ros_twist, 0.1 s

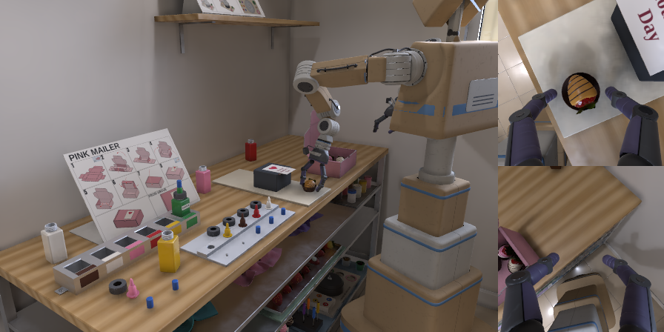R 411 -175 155, 50 -3 -87, -30 -94 -14, 67, tips 0 -42 146, 0 41 147. L 285 388 33, -1 36 -93, 100 1 -1, 74, tips 0 46 146, 0 -45 147. Base. Camera -802 1346 578, 81 -50 -31, -53 -85 -1

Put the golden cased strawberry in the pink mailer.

right_twist: {linear: {x: 0.000, y: 0.000, z: 0.000}, angular: {x: 0.00, y: 0.00, z: 0.00}}
right_gripper: {position: 0.067}
right_thumb: {thumb_x: 0.000, thumb_y: 0.000, thumb_z: 0.000}
right_index: {index_x: 0.000, index_y: 0.000, index_z: 0.000}
left_twist: {linear: {x: 0.000, y: 0.000, z: 0.000}, angular: {x: 0.00, y: 0.00, z: 0.00}}
left_gripper: {position: 0.075}
left_thumb: {thumb_x: 0.000, thumb_y: 0.000, thumb_z: 0.000}
left_index: {index_x: 0.000, index_y: 0.000, index_z: 0.000}
cmd_vel: {linear: {x: 0.000, y: 0.000}, angular: {z: 0.00}}
